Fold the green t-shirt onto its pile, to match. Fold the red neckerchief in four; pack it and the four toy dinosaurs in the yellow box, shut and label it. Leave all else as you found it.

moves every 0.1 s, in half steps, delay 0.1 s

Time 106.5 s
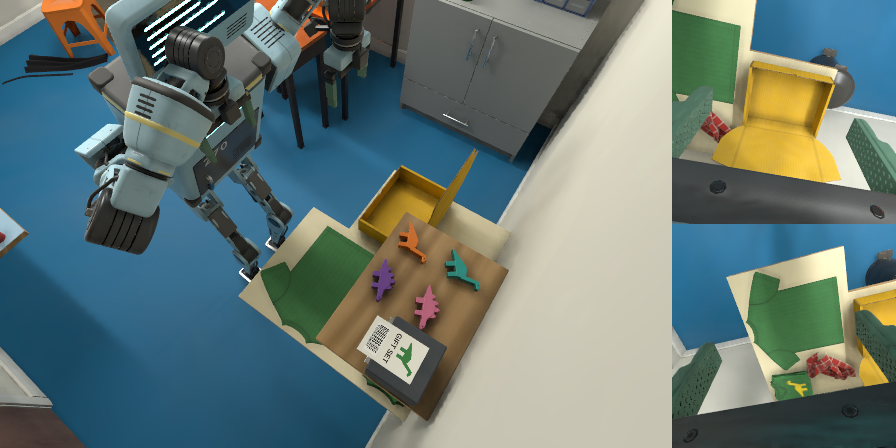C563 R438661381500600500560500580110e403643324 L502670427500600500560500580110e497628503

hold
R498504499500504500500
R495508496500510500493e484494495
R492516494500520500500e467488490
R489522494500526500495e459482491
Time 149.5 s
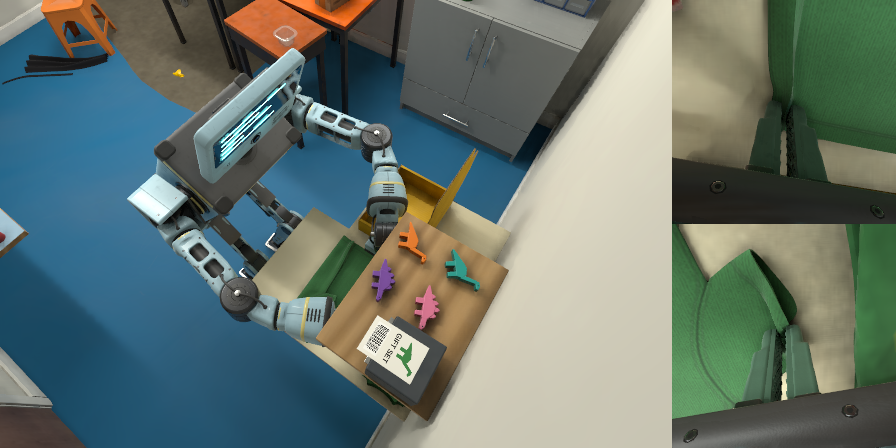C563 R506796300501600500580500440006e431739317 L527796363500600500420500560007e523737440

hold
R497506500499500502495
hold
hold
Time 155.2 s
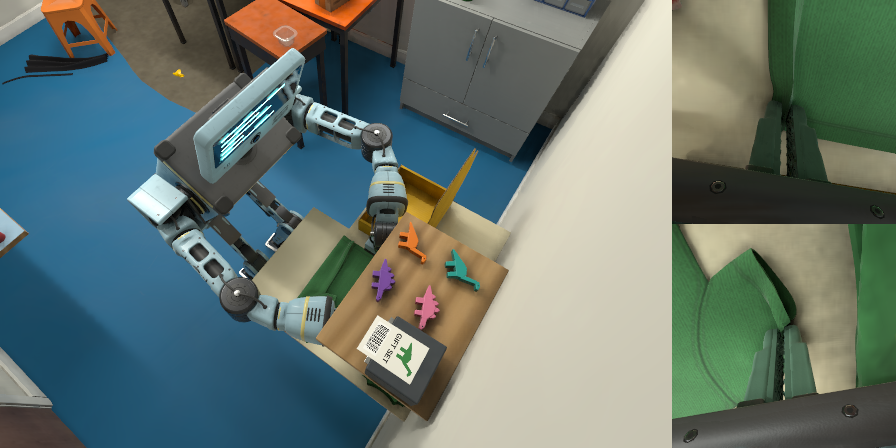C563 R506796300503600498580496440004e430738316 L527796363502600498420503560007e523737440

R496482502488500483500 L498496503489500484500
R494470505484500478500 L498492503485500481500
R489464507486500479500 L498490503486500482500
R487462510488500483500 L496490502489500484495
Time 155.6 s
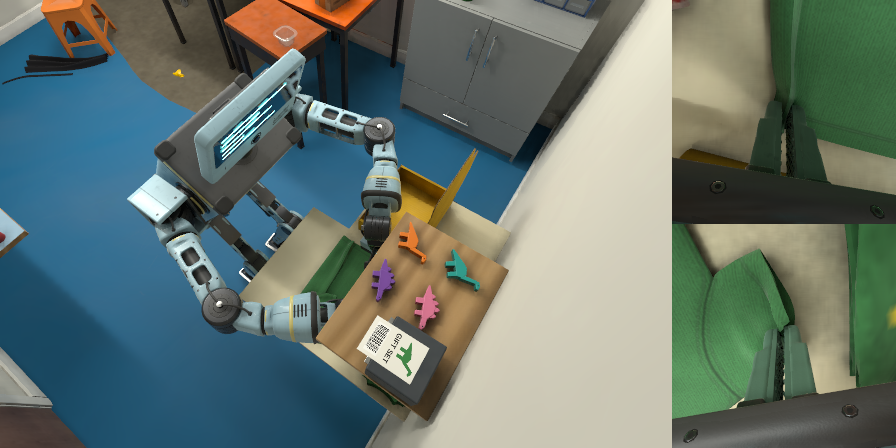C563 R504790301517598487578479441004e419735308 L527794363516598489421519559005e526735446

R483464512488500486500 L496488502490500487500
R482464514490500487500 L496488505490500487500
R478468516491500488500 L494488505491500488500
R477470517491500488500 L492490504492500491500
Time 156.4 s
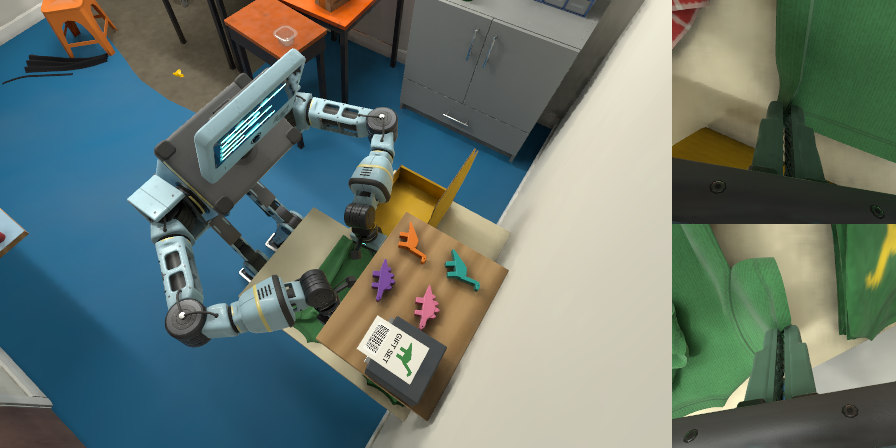C563 R495777308534591475572458445004e403729300 L524790365531592477426539555004e528731452

R470484522492500491500 L494496505492500491500
R470488522493500489500 L492496507495500491500
R474494518493500492500 L494496505496500492500
R483496512496500495500 L496498502496500495500
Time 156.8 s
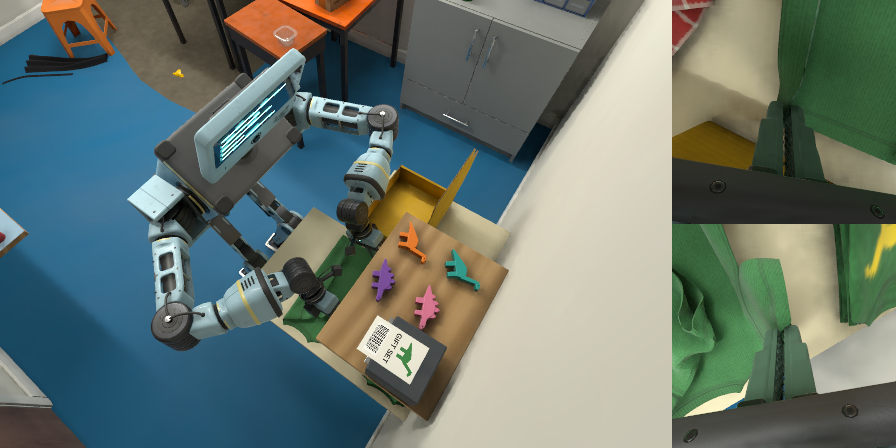C563 R489774313541586470569450448004e397728298 L523789366537589473429546553004e528731453

R492500507
R498500503
L500500500
hold
hold
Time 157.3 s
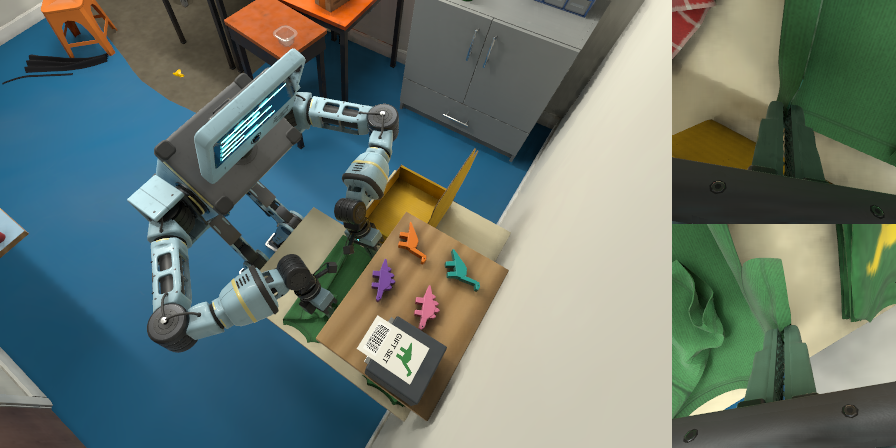C563 R488774314541586470569449448004e396728298 L523789366538588472429547553004e528731454

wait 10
R492500504498500499500 L499500502497500498500
R484500511495500496500 L495500504496500495500
R477502517493500492500e481496495 L494500505495500494500e500492503
R471504521495500491500 L494500505493500492500
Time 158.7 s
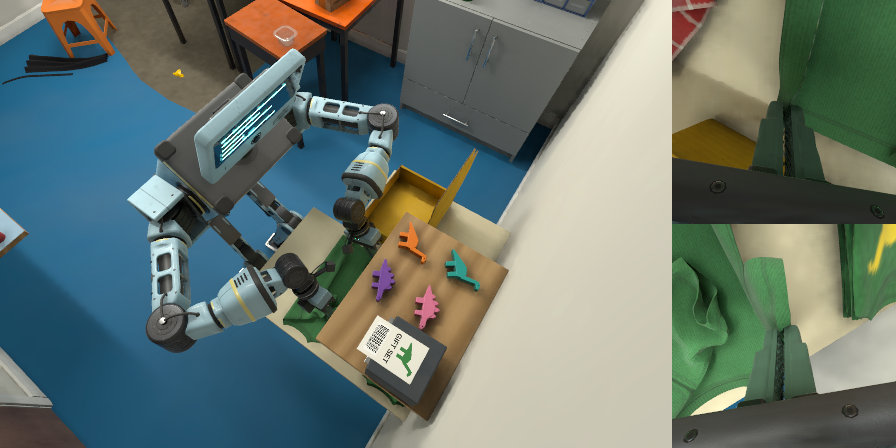C563 R485774316543584468568446450004e393728297 L522789367540587471430550552004e528730454

R470506522495500491500 L492500507493500492500
R470510522493500492500 L492500507495500491500
R471516521493500492500 L494504505495498491500
R472520519495500491500 L494506505493498492500
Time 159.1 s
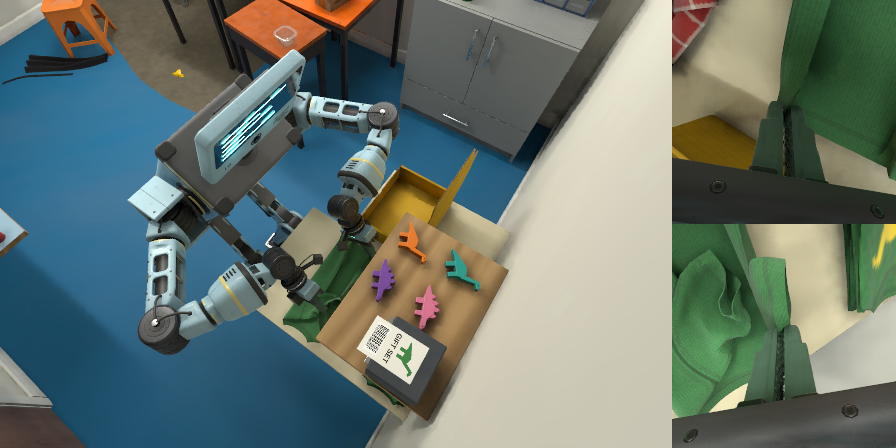C563 R479776320549580464564439452004e389730296 L520789368545583466434556549004e529730455

R474522518493500489500 L494506505493500492500
R475524519492500491500 L494506505495500491500
R478528518493500492500 L496506505495500491500
R481530515492500491500 L496508505495500491500
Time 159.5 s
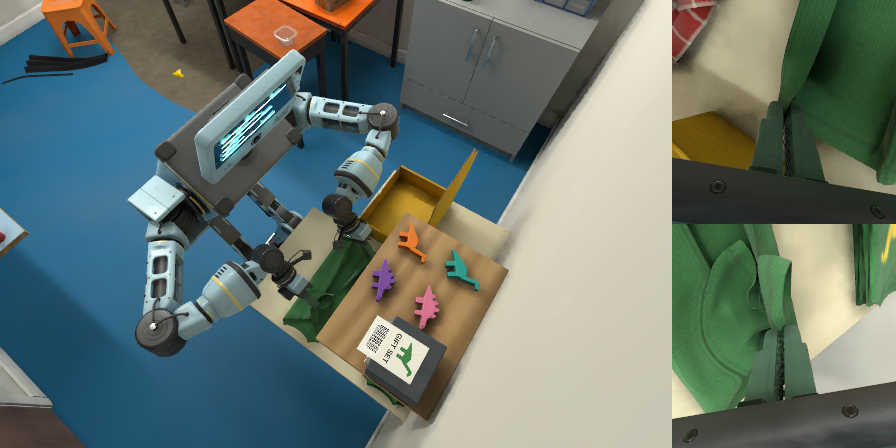C563 R473781325554574460559433456004e386734295 L519790369551578463437563546004e529732455

R481534511493500489500e497520500 L496508505493500489500
R485532509491500488500 L496508502492500491500
R491526508493500489500 L497508500493500492500
R495520506493500492500 L499504502493500492500
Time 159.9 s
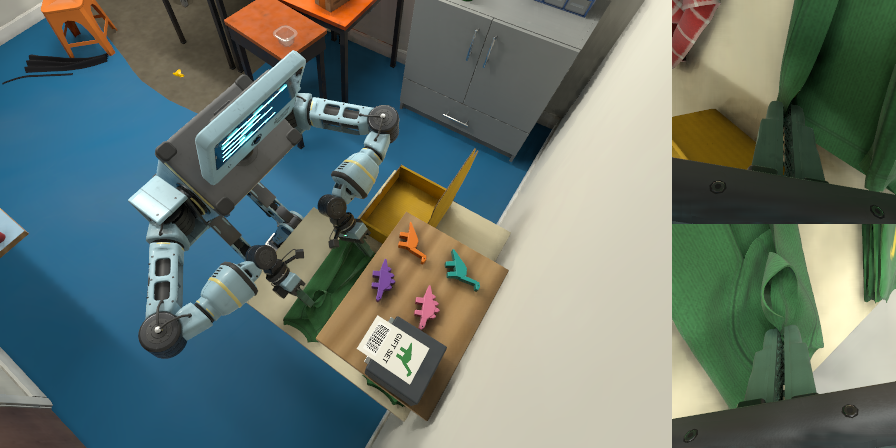C563 R470788327561566456553425460004e386739295 L518792370556571459443570543004e529734455

L499502502
R500504500
hold
hold
hold
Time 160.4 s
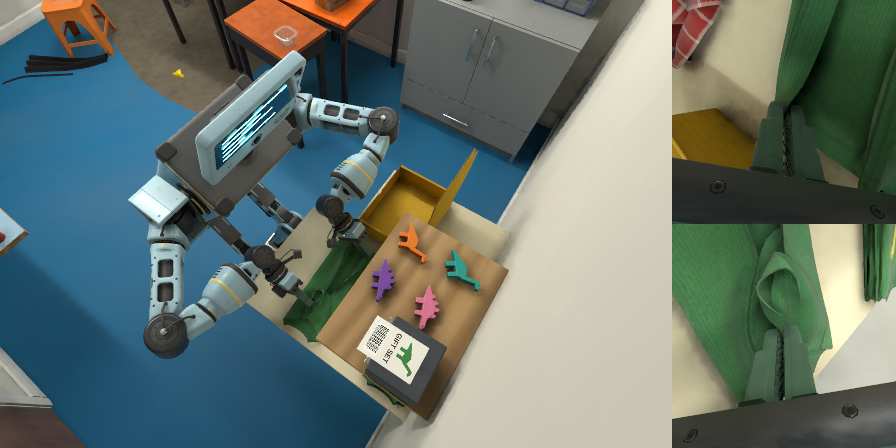C563 R469790327561564454552424462004e386741295 L518792370558570457444572541004e529734455

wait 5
R500500500501500498515
R500498500501500498503
L500498500500500500514
R500496500500500500497 L500496500500500500507
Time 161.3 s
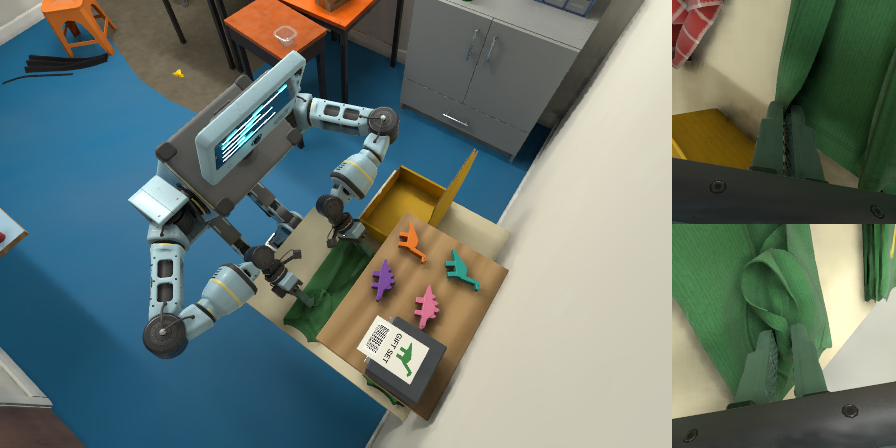C563 R469790327562564455551423461006e386741295 L518792370558570457444572541011e529734455

R500494500500500500515 L500494500500500500513
R500492500 L500494500
R500492500500500500507 L499492502500500500510
R500492500 L498492503
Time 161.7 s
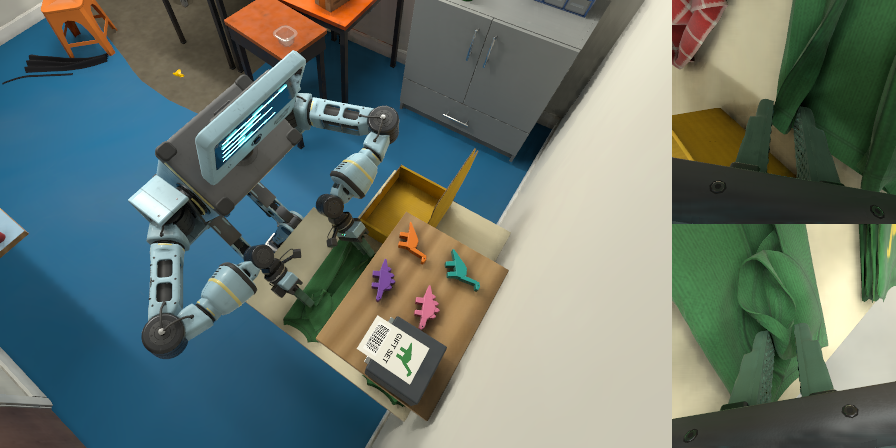C563 R469788327562564455551423461026e386740295 L518791370558570457444572541026e529733455

R495492504502500504503 L494492505502500501503
R488494509509500512500 L488490509506500505500
R482494514512500517500 L479488514507500508500e499482502
R477494517514500518500 L472488519505500509500e499480504
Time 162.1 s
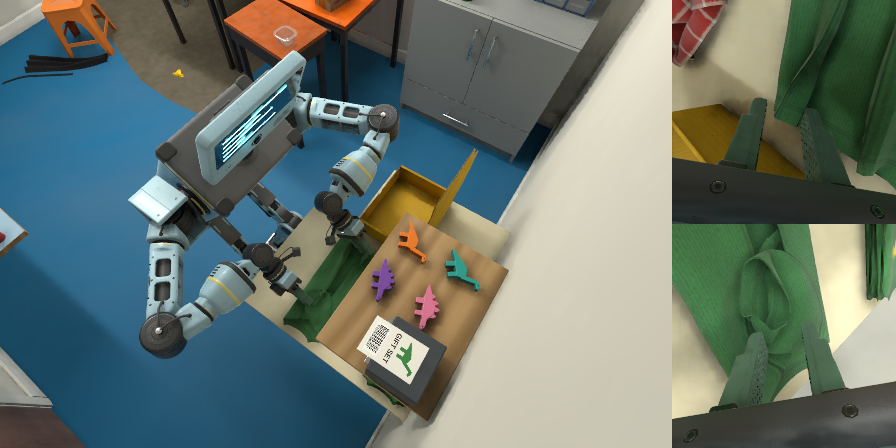C563 R467787329557571458557430457029e385737295 L515789372555573459442568544029e529731455

R479492517514500521504 L473484522509500512504e501482508
R489488511514500521500 L474476523512500514500
R501484508516500522500 L476464524514500518500
R509478512517500523500 L481448528517500521500
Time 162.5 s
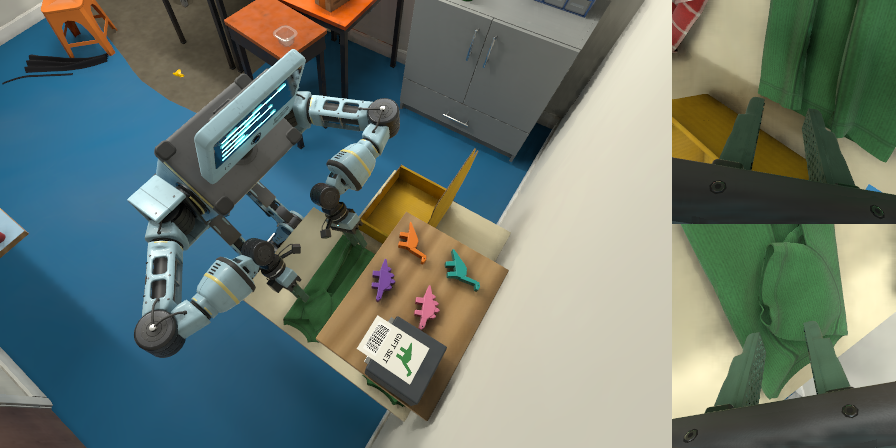C563 R464784332545583467567444450033e386732295 L509783377547581465435558548033e529727457

R515474514517500523500 L485440532518500522500
R519474515517500523500 L487440536519500525500
R519476515518502522503 L487448540517500523504
R522480514517508521500 L488462544517500521500
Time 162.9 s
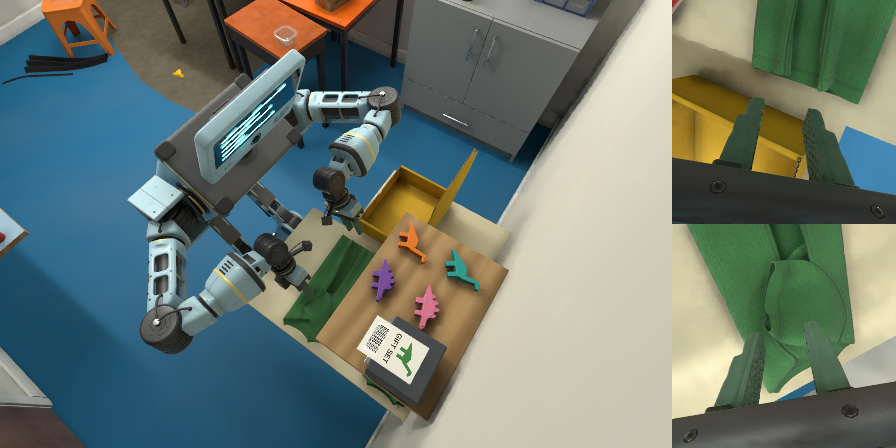C563 R468778335527594480574466442036e393728297 L506769386530593478425537555037e529720463

R522484514517512518500 L489476550517500521500
R525484514516518515500 L493484558515500519500
R527486511515522514500e541488516 L498486564514500518500e504494551
R529488512515522514500e542486518 L500488571514500518500
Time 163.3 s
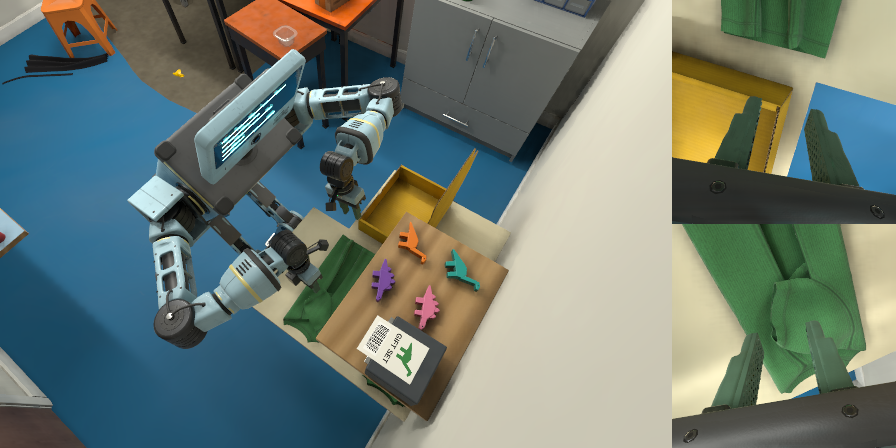C563 R473775338515598488570481431036e403725300 L504766397517598487422521558037e530719473

R531490512515522514500 L503490578514500518506
R534492511515522514500 L507492586514500518500
R531494512513520513500 L509496583513500515500
R525496510510516510500 L507498566511500511497
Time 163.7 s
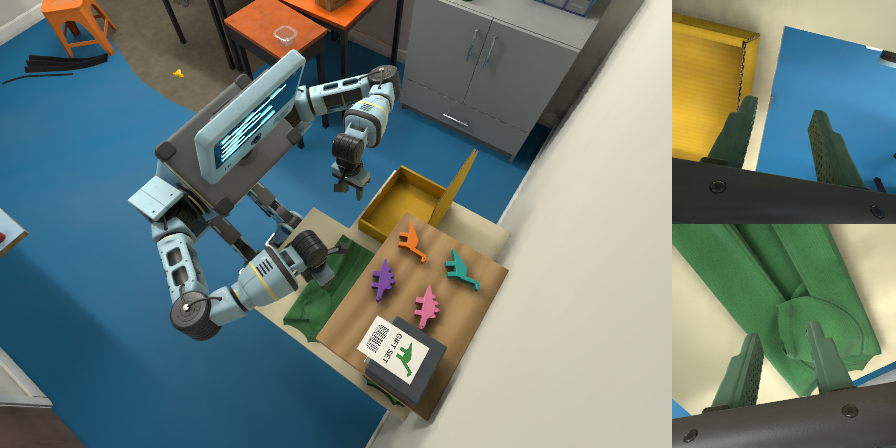C563 R480773341503600497559496419036e412724305 L505764415504600497420505560043e530721488

R516498505508510506500 L504500544508500509500
L501500518
R502500501 L499500504
hold
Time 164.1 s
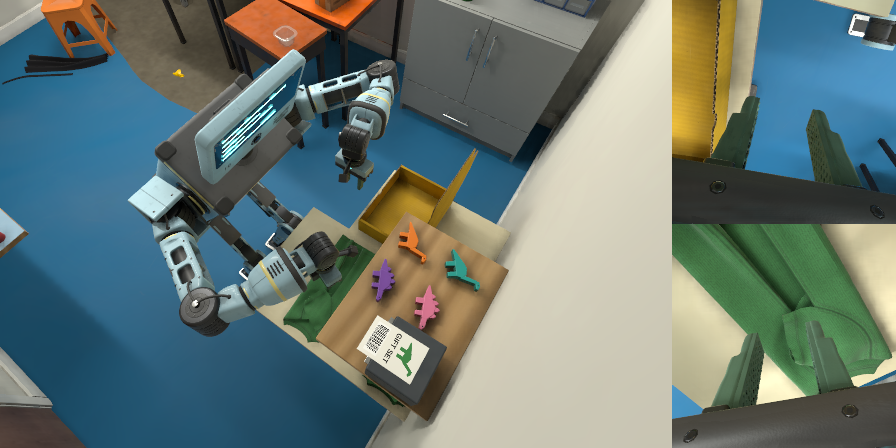C563 R482773341500600500555500416036e414725306 L506764421500600500420500560040e530722493

hold
hold
hold
R504502505500508500500
R510504513500516500500
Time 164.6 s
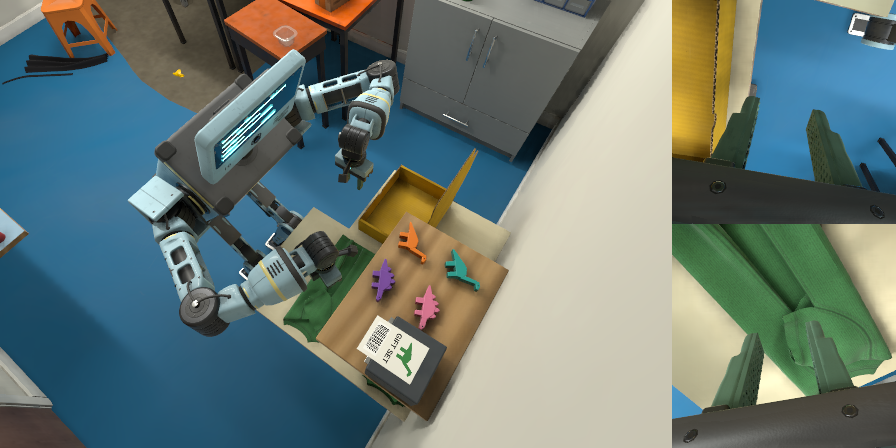C563 R483773342500600500553500415036e415725306 L506764421500600500420500560040e530722493

R517506521500522500500
R519508525500528500500
R521508529500530500500
R521508529500530500500
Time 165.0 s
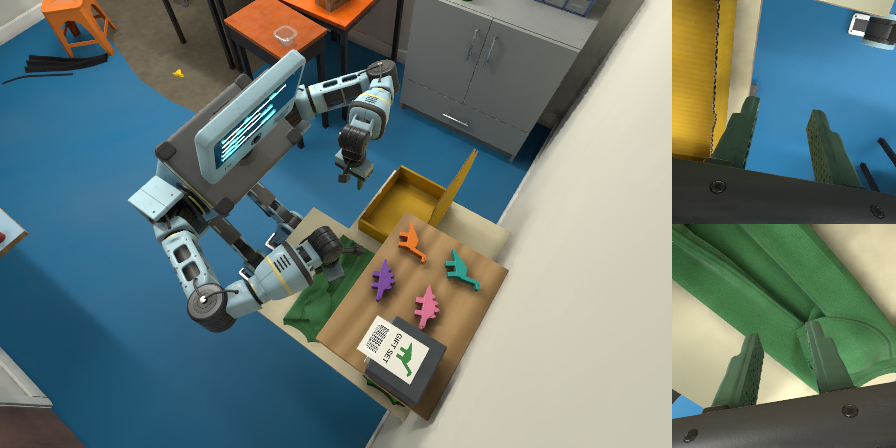C563 R487774347500600500536500407036e420725309 L506764421500600500420500560040e530722493

R521508529500530500500
R521508529500532500503
R522508527500532500500
R521508529500530500497
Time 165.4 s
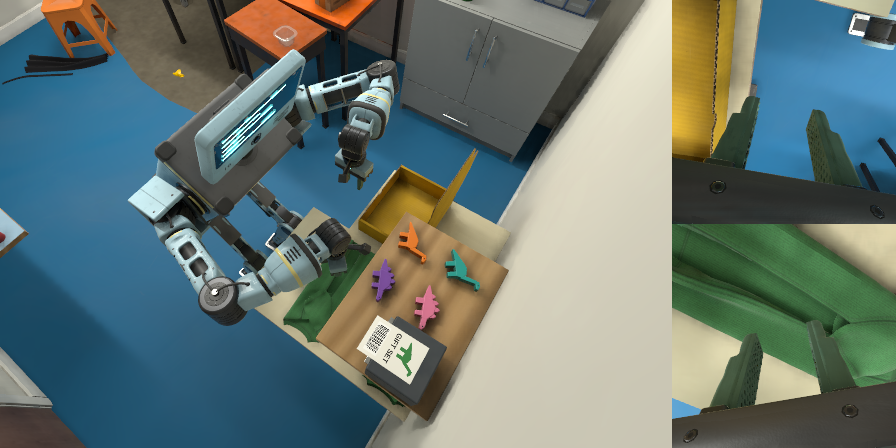C563 R491776353500600500512500401039e426725314 L506764421500600500420500560040e530722493

R521508529500530500500
R521508529500530500500
R521508529500530500500
R521508529500530500500
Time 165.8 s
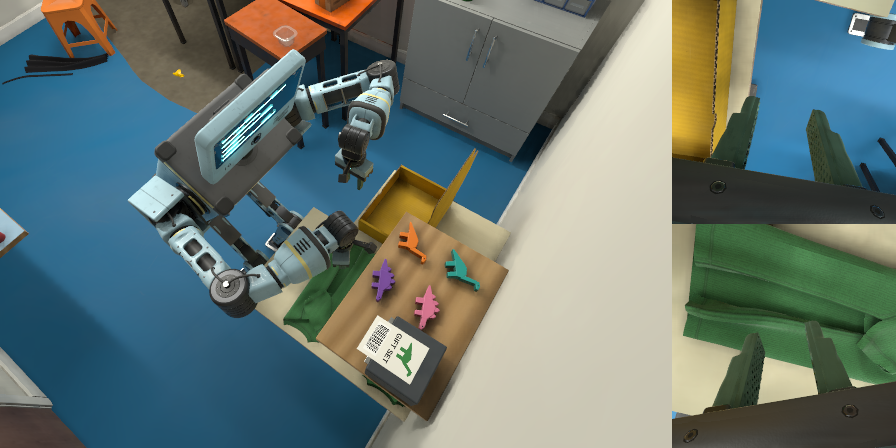C563 R497778360500600499486499401035e431725318 L506764421500600500420500560040e530722493

R521508529500530500500e522492524
R521508529500532500500e520496523
R521508529501532498503e520498523
R521510529500530500500e522504524
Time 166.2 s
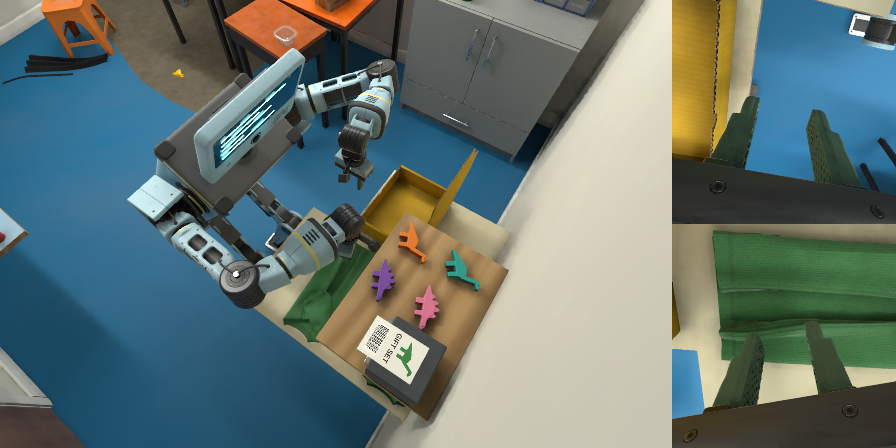C563 R501780366500600500463500407038e436725324 L506764421500600500420500560040e530722493

R522506527500530500496e522500527
R519508528500530500500e522504524
R516504522501524498500e515502519 Le499498502
R511506516500516500500
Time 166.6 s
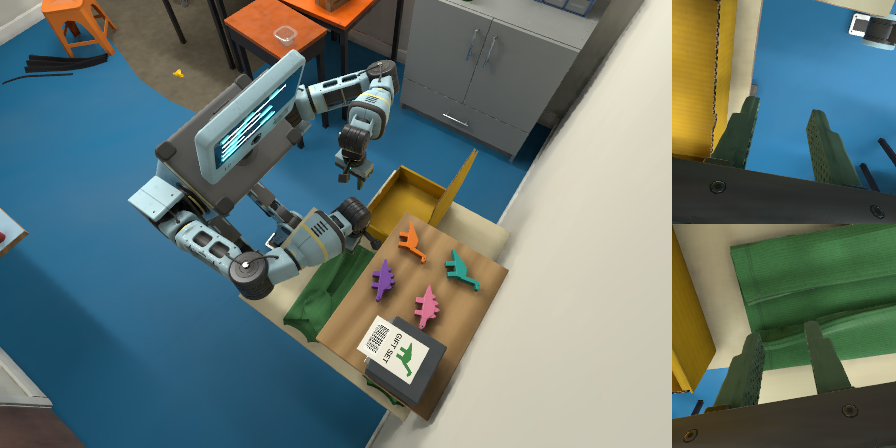C563 R505782371500600500447500415034e441726329 L506765421500600501420499560040e530722493

R508498506500508500500
hold
R500500500
hold
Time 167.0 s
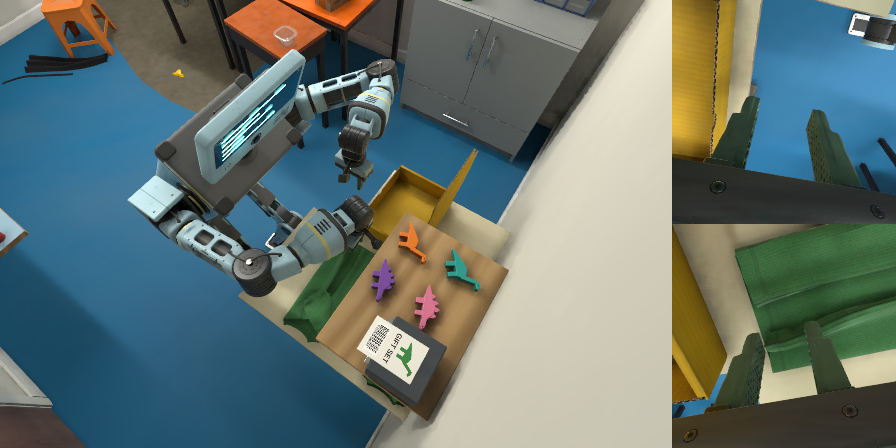C563 R506782372500600500444500417034e442725330 L506764421500600500420500560040e530721493

hold
hold
R502514501
R502528504
R501540506
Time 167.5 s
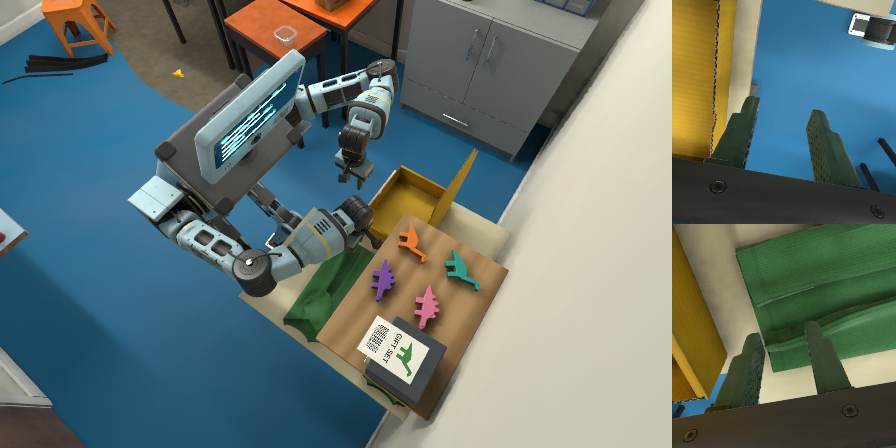C563 R506784373500600500444500417034e442727331 L506764421500600500420500560040e530721493

R501546506500500500505
R501542506
R500534503500500500497
R500524500
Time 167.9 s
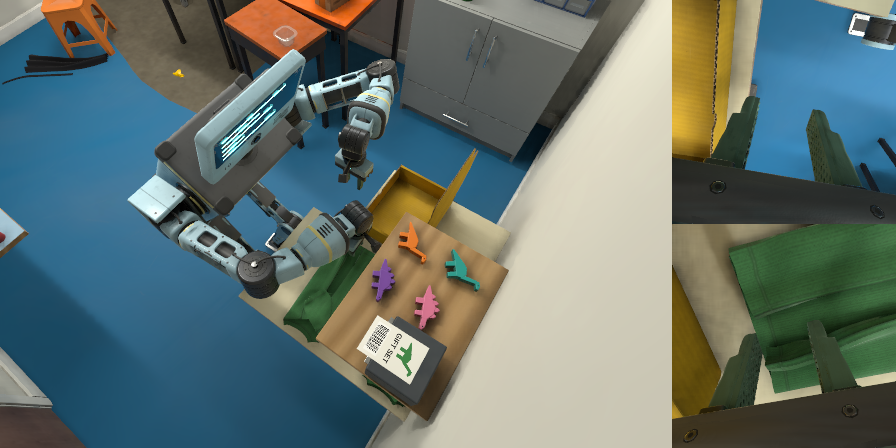C563 R506792374499600500444499417039e443731331 L506764421500600500420500560040e530721493

R500520500
R500514500
R500510500
R500506500
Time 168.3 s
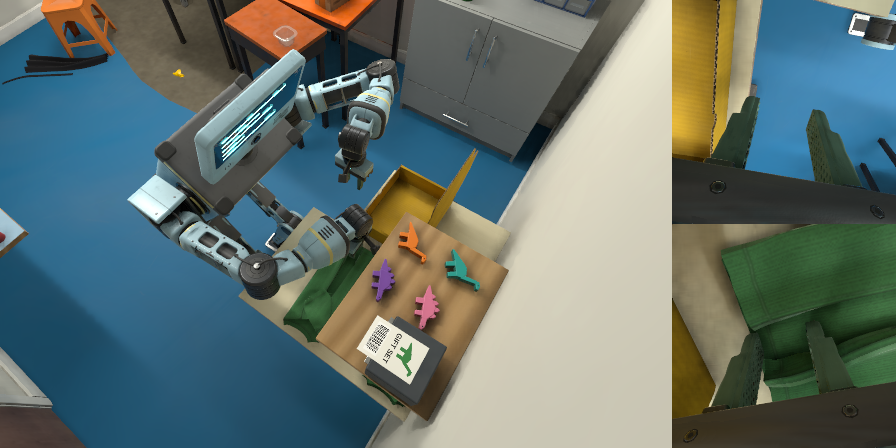C563 R506796374500600500444500417036e443733331 L506764421500600500420500560040e530721493

R500506500
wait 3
R498506499500500500495
R497506498500500500490
R496506495
R496506495500500500496
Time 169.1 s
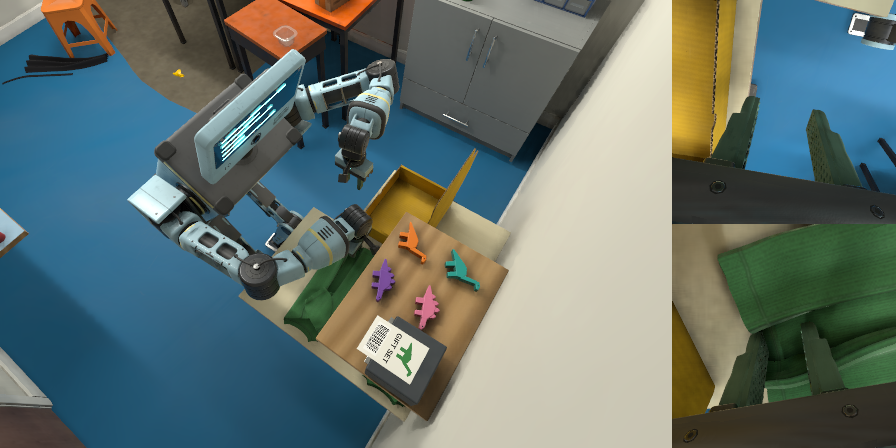C563 R506796373500600500444500417026e443733330 L506764421500600500420500560040e530721493

R496506495
R496506495500500500496
R496506495
R496506495499500502495
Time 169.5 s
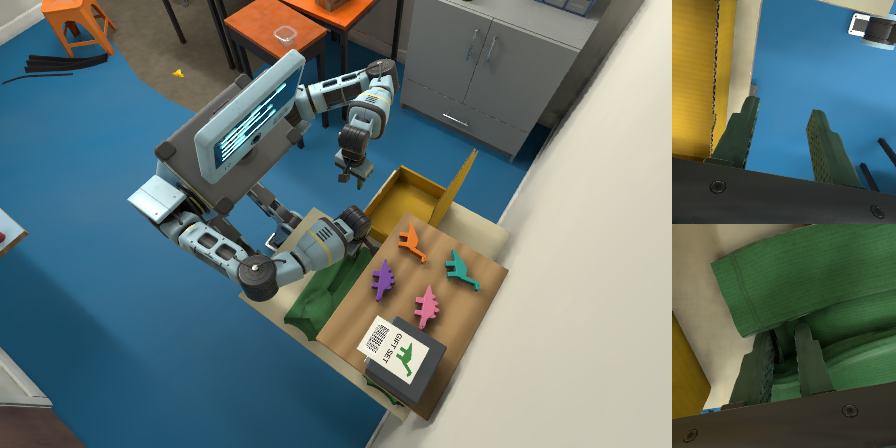C563 R505796373501600500444500417019e442733329 L506764421500600500420500560040e530721493

R495506494
R496506495500502500496
R496506495
R496506495500500500497
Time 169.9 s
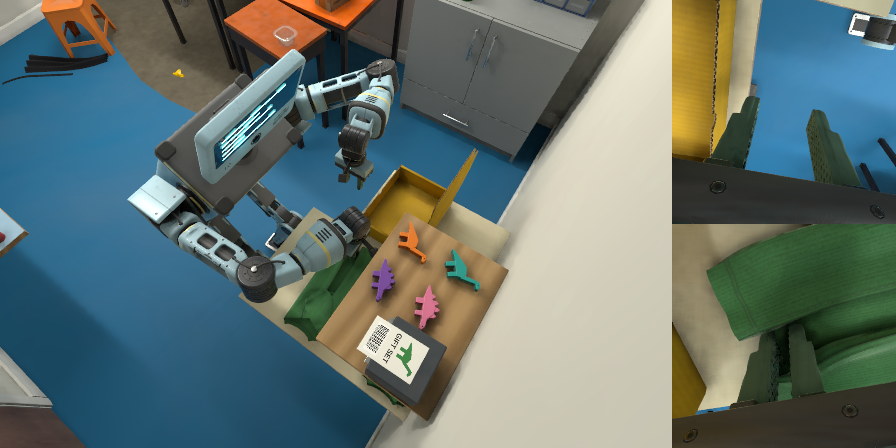C563 R504796372501600500443500418010e441733328 L506764421500600500420500560040e530721493

R495506494
hold
R497506498
R497506498
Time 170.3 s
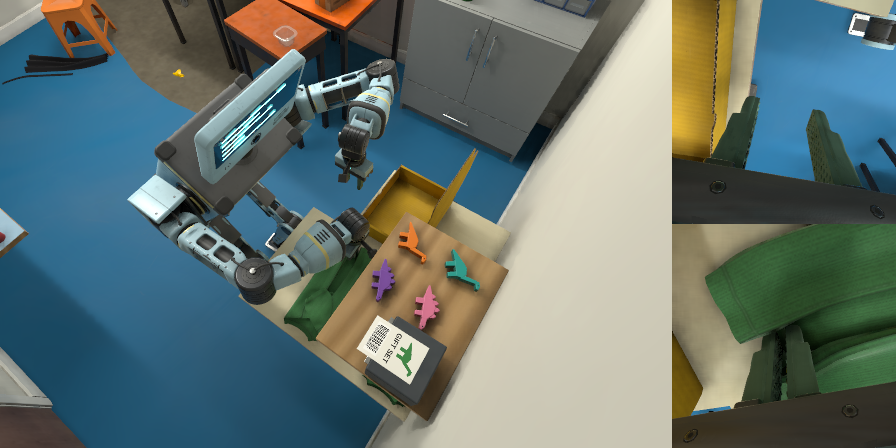C563 R504796371501600500444501417006e441733328 L506764421500600500420500560040e530721493

hold
hold
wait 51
R498494499503500500500
R498482496507500498500
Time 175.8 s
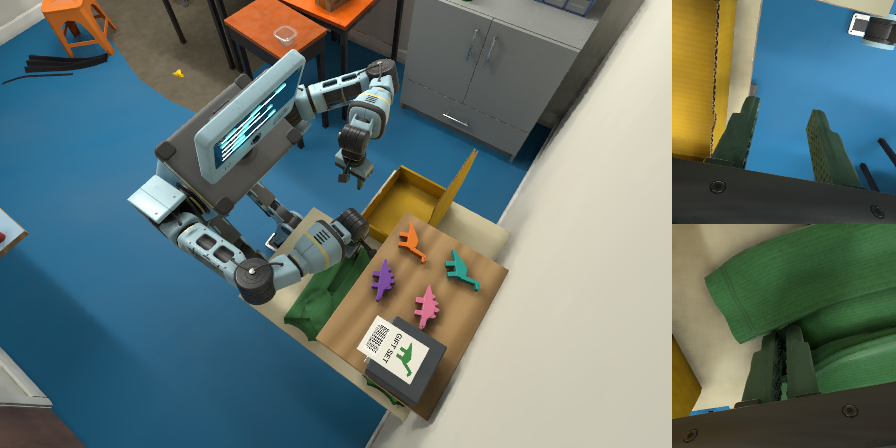C563 R504796371501600500444501417006e440733327 L506764421500600500420500560040e530721493

R496464495509500495495
R495450494512500491500
R493448489513500490500
R491450485515500491500
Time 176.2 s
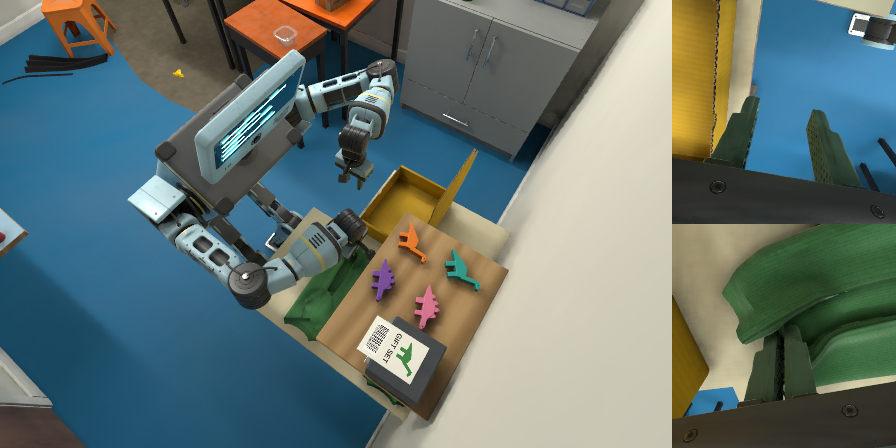C563 R503788370506600508444510418004e435730321 L506764421500600500420500560040e530721493

R488452483516500489500
R488454480516500489500
R486456476515500491500
R482458474515500491500
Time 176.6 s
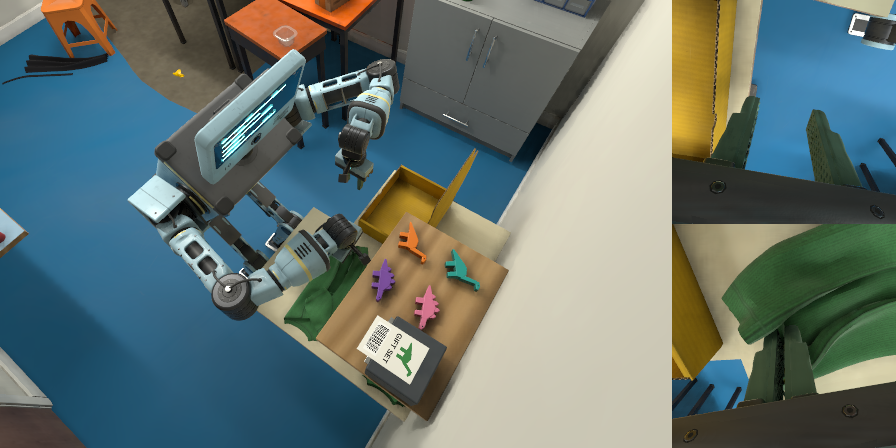C563 R500777366514597519445523420004e427729314 L506764421500600500420500560040e530721493

R481462470515500491500e453492466
R479466468515500491500e450496466
R479468466515500491500
R477472464515500491500
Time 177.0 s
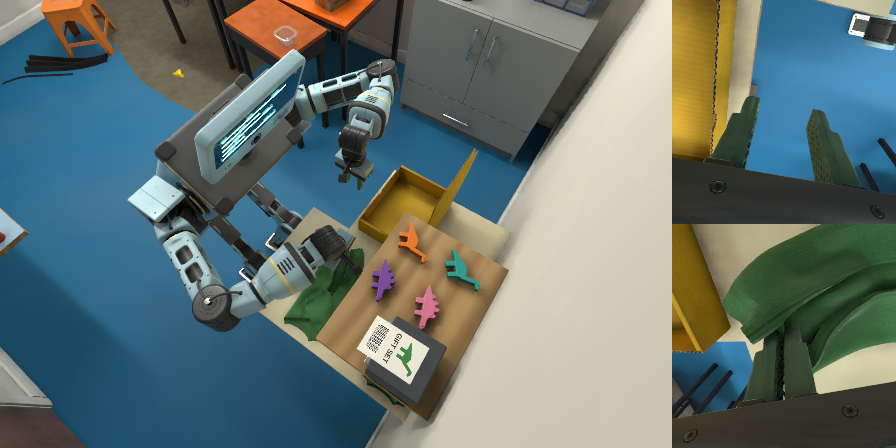C563 R496769359520593529447536423004e416729306 L506764421500600500420500560040e530721493

R477474462515500491500
R474478462515498491500
R473482459513500490500
R473486459513500490500
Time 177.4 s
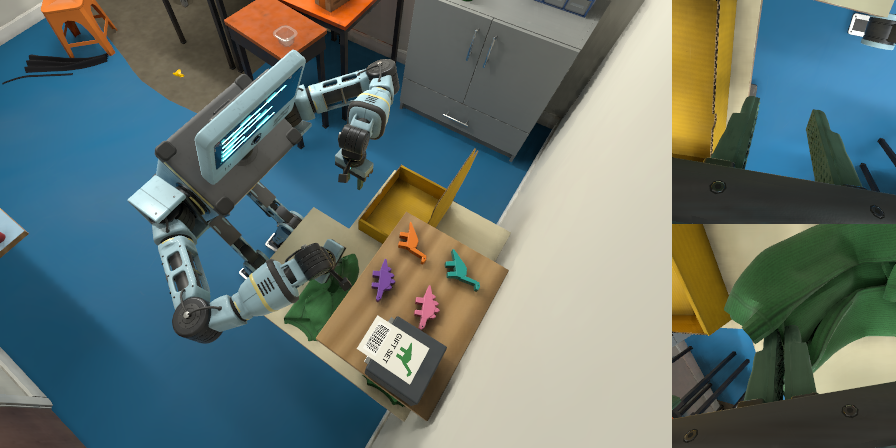C563 R490764351527588539450547427004e405732300 L506764421500600500420500560040e530721493

R473488459515500491500
R472492458515500491500
R472496458515500491500
R473500459515500491500
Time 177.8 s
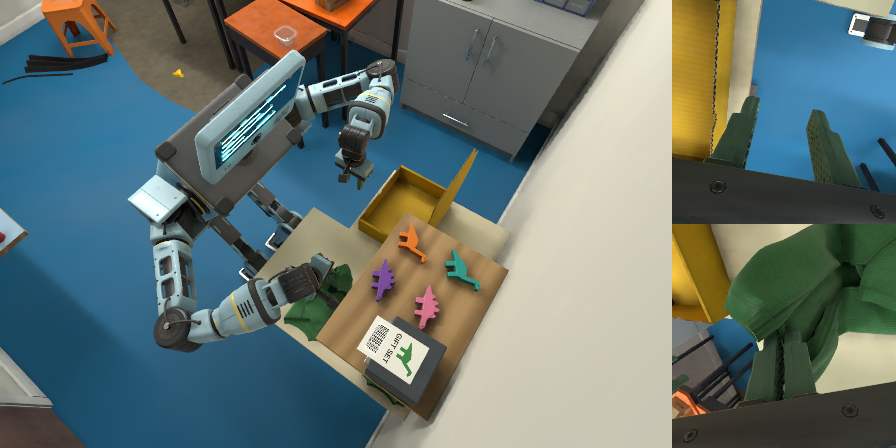C563 R484762341533581548454558433004e393736296 L506764421500600500420500560040e530721493

R479502466511500493500
R486502476506500495500
R493502489
hold
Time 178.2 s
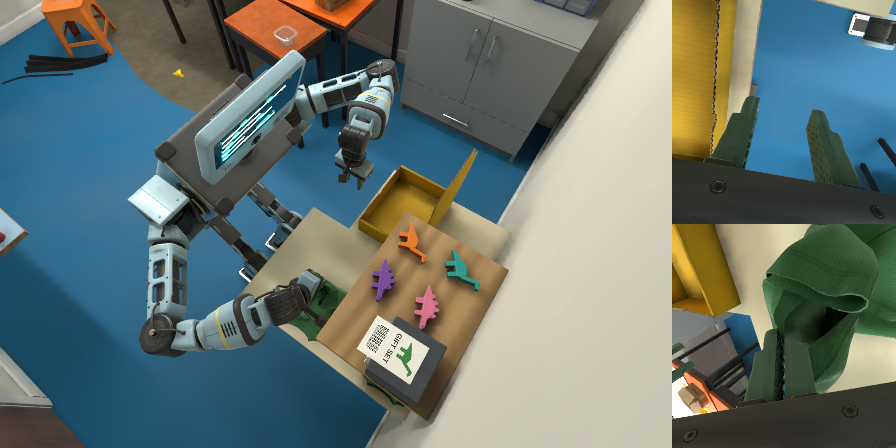C563 R480762335537576553457565437004e386739295 L506764421500600500420500560040e530721493

R500500500
hold
hold
R500500500501500498500
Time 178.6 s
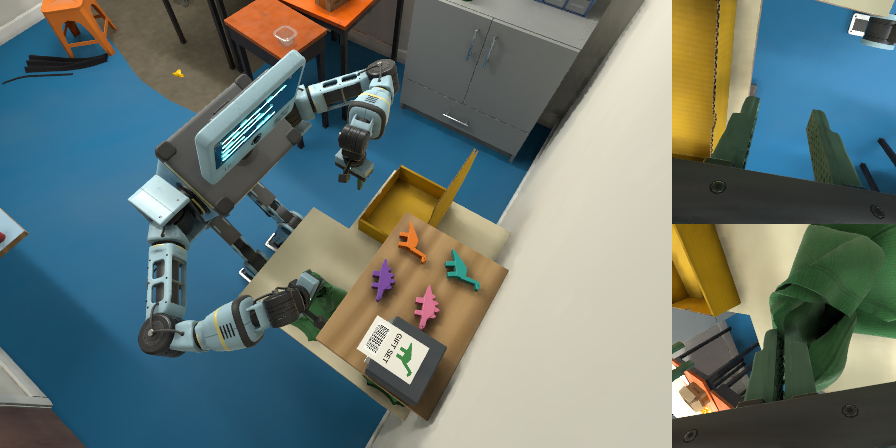C563 R480762335537576553457565437004e386739295 L506764421500600500420500560040e530721493

hold
hold
hold
hold
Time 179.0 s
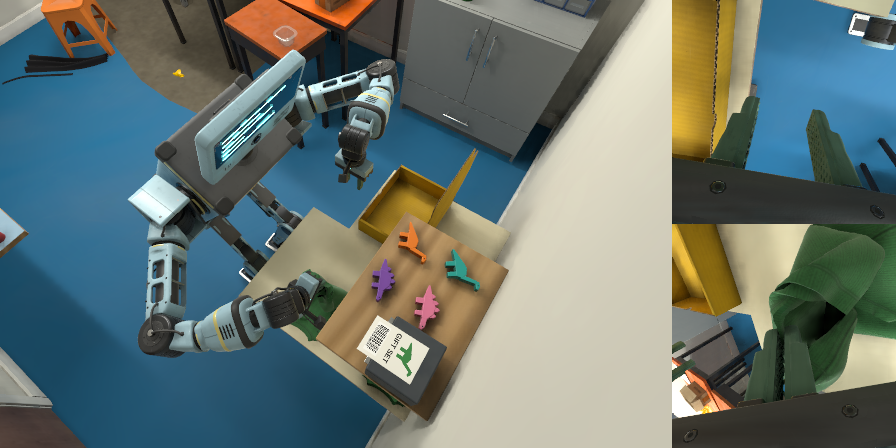C563 R480762335537576554457565437004e386739295 L506764421500600500420500560040e530721493

hold
hold
hold
hold
